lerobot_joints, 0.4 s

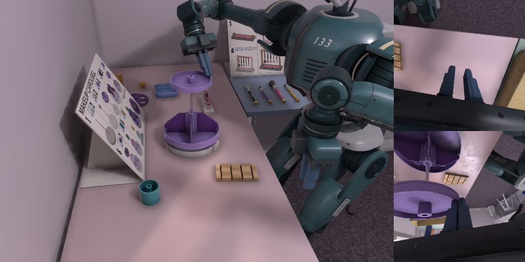R joints 92 76 -80 124 -54 74 -50, 338 -187 1003, -8 61 -79, -99 -14 -1, 1. L joints 112 80 -96 125 -78 100 -155, 339 331 980, 1 0 -100, 37 93 0, 17. Torso joints 331. Base. Camera 737 713 1441, -31 -77 -56, -93 37 0
{"right_j1.pos": 92.2, "right_j2.pos": 75.6, "right_j3.pos": -79.9, "right_j4.pos": 124.1, "right_j5.pos": -54.2, "right_j6.pos": 74.2, "right_j7.pos": -50.3, "right_grip.pos": 1, "left_j1.pos": 111.8, "left_j2.pos": 79.9, "left_j3.pos": -96.5, "left_j4.pos": 125.3, "left_j5.pos": -78.4, "left_j6.pos": 99.6, "left_j7.pos": -155.5, "left_grip.pos": 16, "t1.pos": 331.2, "forward.pos": 0.0, "left.pos": 0.0, "turn_left.pos": 0.0}

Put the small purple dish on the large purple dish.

{"right_j1.pos": 90.4, "right_j2.pos": 76.1, "right_j3.pos": -80.8, "right_j4.pos": 124.7, "right_j5.pos": -55.7, "right_j6.pos": 72.5, "right_j7.pos": -51.5, "right_grip.pos": 0, "left_j1.pos": 111.8, "left_j2.pos": 79.9, "left_j3.pos": -96.5, "left_j4.pos": 125.3, "left_j5.pos": -78.4, "left_j6.pos": 99.6, "left_j7.pos": -155.5, "left_grip.pos": 16, "t1.pos": 331.3, "forward.pos": 0.0, "left.pos": 0.0, "turn_left.pos": 0.0}
